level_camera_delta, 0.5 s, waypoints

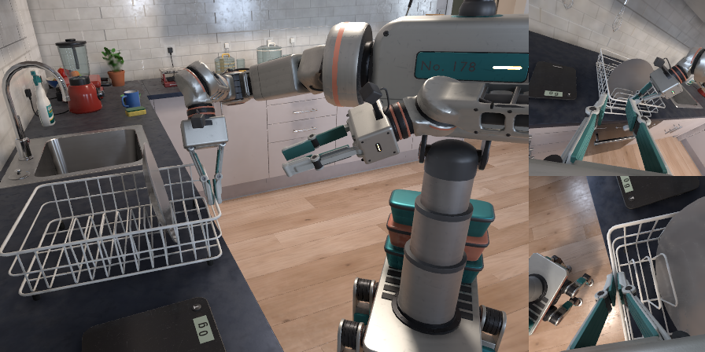R -131 409 799, 11 92 -38, -96 0 -28, 5. L 44 272 675, -92 38 13, 3 -27 96, 36. Camera 532, -2 41 91, 100 4 0

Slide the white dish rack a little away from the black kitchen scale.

R411501504501501500495 L498501500500500500500
